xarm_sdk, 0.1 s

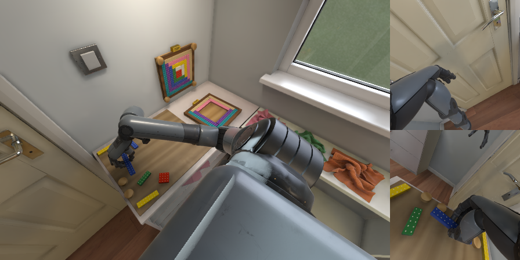R 511 -93 67, 1 -1 -100, 21 98 -1, 17, tips 17 31 123, 25 65 124, 6 64 124, -13 40 60. L 496 472 236, 0 0 -100, -100 0 0, 96, tips 17 13 122, 29 -106 123, 6 -107 125, -18 -107 121. Base. Head -50 51. Camera 99 -58 640, 40 -49 -78, -77 -64 0
right.set_servo_cartesian([511.4, -93.3, 66.7, -179.6, 0.5, 167.9])
right.set_gripper_position(154)
right.move_thumb(16.5, 30.6, 123.3)
right.move_index(25.1, 64.7, 124.0)
right.move_middle(5.6, 64.2, 124.4)
right.move_ring(-13.2, 40.3, 60.3)
left.set_servo_cartesian([495.5, 472.1, 235.6, 179.9, -0.1, -90.0])
left.set_gripper_position(850)
left.move_thumb(16.8, 12.6, 122.0)
left.move_index(29.1, -106.0, 123.5)
left.move_middle(5.6, -106.9, 124.6)
left.move_ring(-18.0, -107.0, 121.0)
base.move(0.0, 0.0, 0.0)
head.move(-50.3, 50.9)

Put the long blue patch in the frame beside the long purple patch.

right.set_servo_cartesian([506.6, -121.7, 74.3, -179.6, 0.5, 157.9])
right.set_gripper_position(21)
right.move_thumb(17.4, 40.5, 120.8)
right.move_index(25.1, 60.1, 122.7)
right.move_middle(5.6, 59.3, 122.6)
right.move_ring(-13.2, 40.8, 58.6)
left.set_servo_cartesian([495.3, 471.7, 236.0, 180.0, 0.0, -90.0])
head.move(-50.2, 50.9)
